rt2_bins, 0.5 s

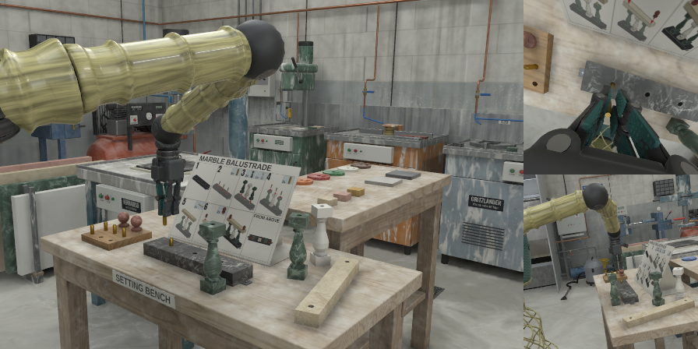R 714 17 907, -1 0 -100, -10 -100 0, 11. Base. Camera -279 -959 1271, 82 54 -19, 55 -83 1

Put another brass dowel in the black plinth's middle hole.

0 134 54 98 128 128 128 255 128 128 128
